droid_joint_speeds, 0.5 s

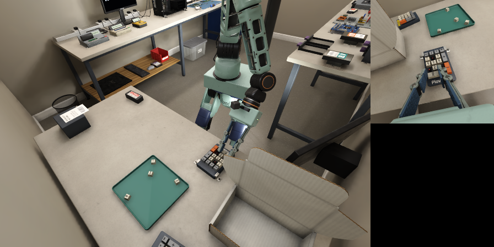R joints -19 26 30 133 81 -44 140, 454 221 53, 66 -9 -75, -14 -99 0, 32. Torso joints 323. Base. Camera 888 382 642, -55 -45 -70, -58 81 -7

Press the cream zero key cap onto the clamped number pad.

[0.01, -0.07, 0.02, 0.01, 0.07, 0.02, -0.05, 0.66, 0.000, 0.000, 0.000, 0.000]
